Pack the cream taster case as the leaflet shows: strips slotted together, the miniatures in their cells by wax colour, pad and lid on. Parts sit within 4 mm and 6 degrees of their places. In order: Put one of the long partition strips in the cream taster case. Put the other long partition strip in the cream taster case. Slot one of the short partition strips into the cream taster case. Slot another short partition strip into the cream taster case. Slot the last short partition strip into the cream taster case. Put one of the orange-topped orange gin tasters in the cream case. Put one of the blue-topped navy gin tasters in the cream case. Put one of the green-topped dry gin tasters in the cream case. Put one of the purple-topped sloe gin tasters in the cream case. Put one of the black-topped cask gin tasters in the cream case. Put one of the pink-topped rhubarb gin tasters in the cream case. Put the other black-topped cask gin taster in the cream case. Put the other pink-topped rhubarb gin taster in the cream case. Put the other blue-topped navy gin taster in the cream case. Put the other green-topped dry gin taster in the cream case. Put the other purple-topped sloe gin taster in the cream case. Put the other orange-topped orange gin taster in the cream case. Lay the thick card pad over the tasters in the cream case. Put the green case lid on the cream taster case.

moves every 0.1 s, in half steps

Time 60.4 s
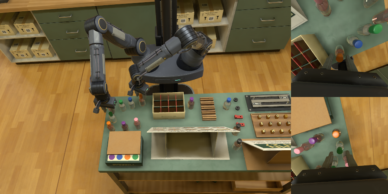C556 R418783420500600500402500522040e417686489 L462793448500600500416500554040e528694465

hold
hold
L503498503500500500460
hold
hold
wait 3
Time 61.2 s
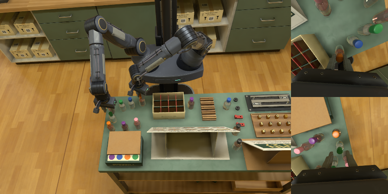C556 R418783420500600500402500522040e417686489 L462793448500600500416500554022e528694465

hold
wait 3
L501490501
L503476500
L509452497499498501500
L519432493499496499500
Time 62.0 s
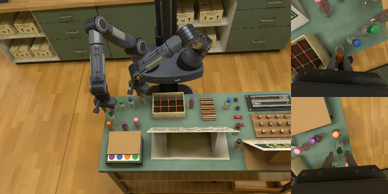C556 R418783420500600500402500522040e417686489 L463788448500600500416500554022e530693466

L536412485500492500500
L553404477500488500500
L576414463500484500500
L591436456500482500500
L610460447500482500500
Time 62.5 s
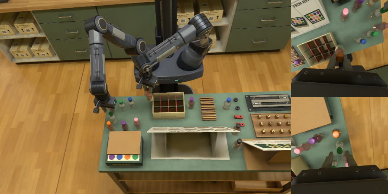C556 R418783420500600500402500522040e417686489 L478767440500600500410500544022e546684471

L616482444500482500500
L614498445500484500500e568494504
L606506448499484499500e559500501
L581516460499488499500e540502498
L554522475500492500500
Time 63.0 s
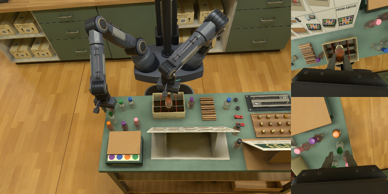C556 R418783420500600500402500522040e417686489 L505767426500600500405500531022e562682473

L528522489
L513518496
hold
hold
hold
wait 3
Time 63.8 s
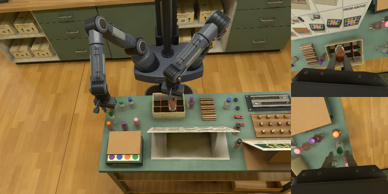C556 R418783420500600500402500522040e417686489 L508771424500600500404500529022e564683472

L501502501
L500508503500500497500
L501516504
L501524504
L501534501
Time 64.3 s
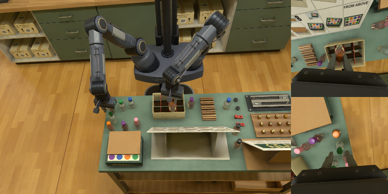C556 R418783420500600500402500522040e417686489 L508775425501600500404501529022e562683471

L501542501
L501552501
L503558503
L503554503
L501540501
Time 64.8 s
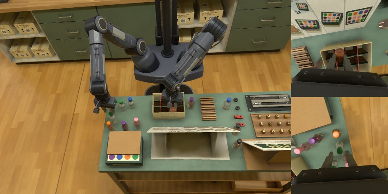C556 R418783420500600500402500522040e417686489 L508789425501600500404501529022e560687466

L501526501
L501512501500498500511
L501504501
hold
hold
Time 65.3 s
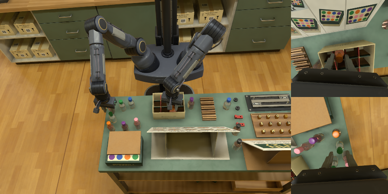C556 R418783420500600500402500522040e417686489 L508792424501600500404501529033e558688464

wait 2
L501488504
L500476503500500500507
L491458503500502500500
L480448502500504500500
L452448505499508501500
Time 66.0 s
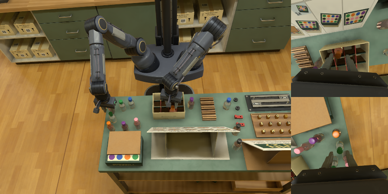C556 R418783420500600500402500522040e417686489 L506785425502600500405501530040e559686467

L419456508500510503500
L388472511501514501500
L367484512500518500500
L361496512500518500500
L377502511499516501500
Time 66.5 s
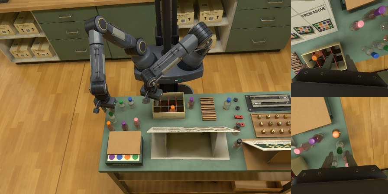C556 R418783420500600500402500522040e417686489 L477778427501600500409501542040e541691463

L404512510500512503500
L435520507500508503500
L467522504499506501500
L490516501e493514490
L501508501499500501500
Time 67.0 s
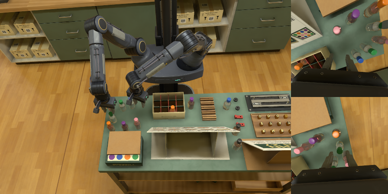C556 R418783420500600500402500522040e417686489 L462783428500600500413500549040e529698460

hold
hold
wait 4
L501498501
R500494503 L499496504
R489482503 L487492518500504500500
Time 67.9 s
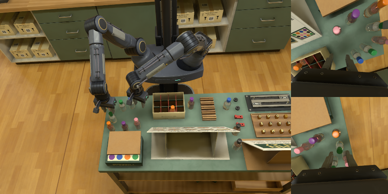C556 R417783420500600500402500522040e417686489 L461783428500600500412500548040e529698460

R473468504 L471486533500506500500
R456454503 L451484553500510500500
R449448505 L438484565500512500500
R459456504 L444496560500512500500
R470468504 L455506549500508500500
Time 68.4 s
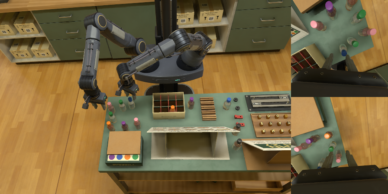C556 R407772420500600500402500522040e417685493 L448781441500600500417500556040e520699464

R487484501 L477514528500504500500
R497492500 L490514513
L500510503
hold
hold
hold
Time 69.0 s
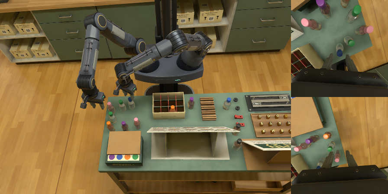C556 R405771420500600500402500522040e417685493 L446783444500600500418500557040e517700465

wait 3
L503502503
L503508503499502501500
L501518504
L501526504
L501530501
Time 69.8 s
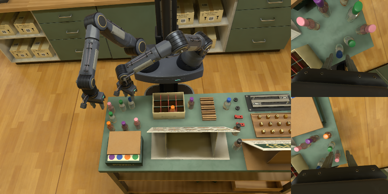C556 R405771420500600500402500522040e417685493 L446788444500600500418500558040e517701465

L503530500
L501524501
L503514503
hold
hold
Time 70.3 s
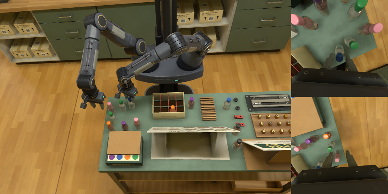C556 R405771420500600500402500522040e417685493 L446792444500600500418500558040e516703464

L501500501
L501500501500500500460
hold
hold
hold
hold
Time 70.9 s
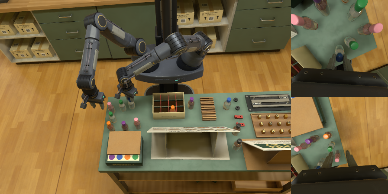C556 R405771420500600500402500522040e417685493 L446792444500600500418500558022e515703464

hold
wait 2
L501488501
L504476501
R513502502 L513458499499498501500
R525508500500502500500 L527442493500496500500
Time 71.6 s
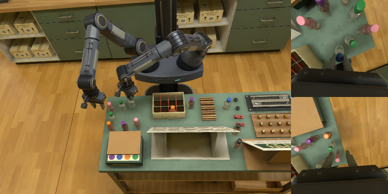C556 R407771420500600500402500522040e417685493 L447787443500600499418500557022e517701465

R542522501e497506491 L551430484500492500500
R552536500 L573424474501490501500
R549544502 L594428465500486500500
R540542501 L607434461500484500500
R521532502 L614446460500484500500
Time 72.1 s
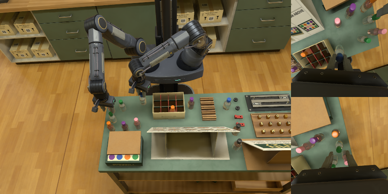C556 R418781420500600500403500523040e417686490 L469769435499600500412499547022e536690467

R507518502 L617460460501484499500e589472509
R501508501 L617480460501484499500e581480506
L607498464500486500500e568486507
L584514472499490499500e548494504
L557522481499492499500
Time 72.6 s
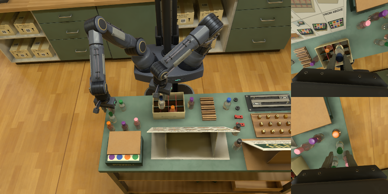C556 R418783420500600500403500523040e417687489 L495767426500600500407500537022e555684469

L530522491
L511516497
L501508501
hold
hold
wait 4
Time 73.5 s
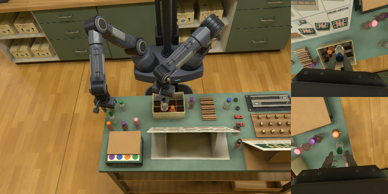C556 R418783420500600500403500523040e417687489 L497771425500600500406500535022e557685469

R503500503 L503502503
R501504504 L503506503
R501508504 L503514503
R501512504 L501524501
R501516504 L501534501
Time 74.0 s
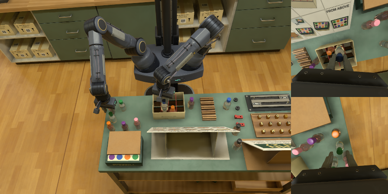C556 R418785420500600500403500523040e416687488 L497775425500600500406500535022e556685468

R501518504 L501542501
R503518503 L504552501
R501518501 L504560501
R501518501500500500500 L501554501
R500516503 L501544501
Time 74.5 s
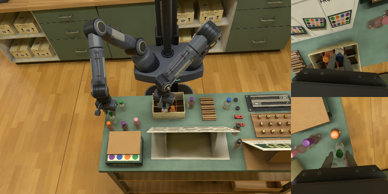C556 R418791420500600500403500523040e416689486 L497789425500600500407500536022e553689463

R503512503 L501524501500500500500
R503506503 L503512503
R503502503
hold
R501498501500500500460 L503500503500500500511
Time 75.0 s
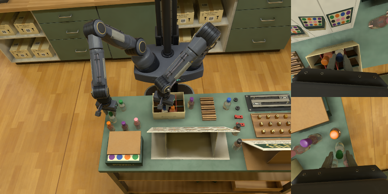C556 R418792420500600500403500523040e415689485 L497791425500600500407500536022e552690462

R501498501
hold
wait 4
L501498501
hold
hold
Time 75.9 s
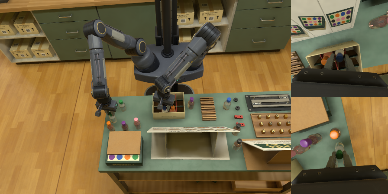C556 R418792420500600500403500523022e415689485 L497792425500600500407500536033e552690462

R501488501 L501490501
R504476501 L504478501500500500507
R518456502500498500500 L508460500
R537442503500494500500 L518450496500498500500
R566434503500488500500 L545448487499494501500
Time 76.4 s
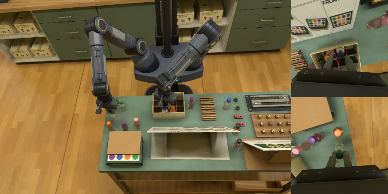C556 R421785420500600500402500521022e417686488 L498785424500600500406500535040e555688464

R595436503500484500500 L573458477496488501500
R620436506500482500500 L605474465494484500500
R631440507500480500500 L624488458494482500500
R636442505500478500500 L632494456493480501500
R639444505500478500500 L637496454493478501500
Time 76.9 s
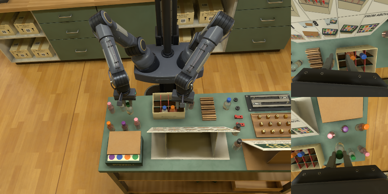C556 R450769421500600500400500504022e425682490 L525778415499600495402500522040e569684472

R638450508500478500500e529502467 L637496454492478500500
R640458507501478499500 L635496453493478498500
R641470505501478499500 L634496454493478498500
R643482507500478500500 L632496456493480501500
R644490508499478499500 L634496454493480501500
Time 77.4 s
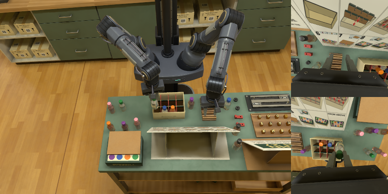C556 R487760423499600501401499484022e436683479 L560778403500599489400501502040e581684476

R640498507499478499500 L632496456492480500500
R627512505499480499500 L624500458493480498500e536522488
R609526506500482500500 L614506462494482500500
R576538504499486499500 L588516470494486500500
R542544504499490499500 L557520481496490499500
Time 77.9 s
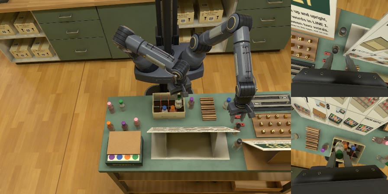C556 R518765424499600500405499468022e454689466 L591780392502599484401499486040e590689474

R514536503500494497500 L527518491
R501524501 L509516497
R499510501
R497502503 L500502503
hold
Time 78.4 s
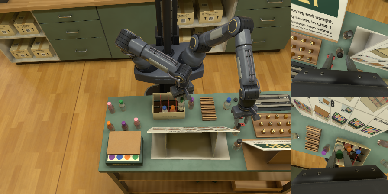C556 R520771424500600501406500465022e456691464 L595783391503599483401500484040e591691472

hold
R499498501
hold
R497498503 L494498503
R496498501 L493498501
hold
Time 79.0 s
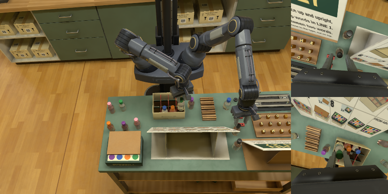C556 R520771424500600501406500466022e455691464 L594783391503599483401500484040e591691472

hold
R497500503
hold
hold
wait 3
R500500503499500501500
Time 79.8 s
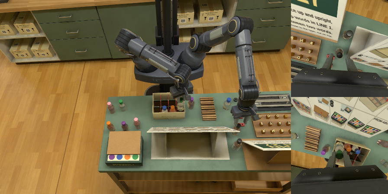C556 R520771424500600501406500466022e455691464 L594783391503599483401500484040e591691472

R499504504
R499514504e499508490
R497524503
R497534503
R499542504
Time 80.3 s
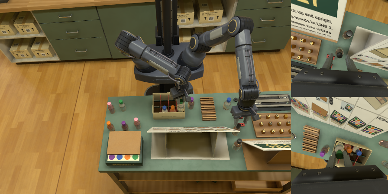C556 R520776424500600500406500466022e456692462 L594783391503599483401500484040e591691472

R500552503
R499558501
R499552501
R497542503
R497526503
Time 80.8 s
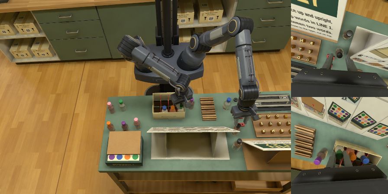C556 R520790424500600500406500466022e458696458 L594783391503599483401500484040e591691472

R499512501500500500511
R499502501
hold
hold
hold
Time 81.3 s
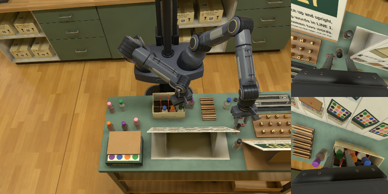C556 R520791424499600500406500466033e458697457 L594783391503599483401500484040e591691472

hold
R499490501
R499478501500500500507
R492462500
R480450497499502499500
R456448492499508499500
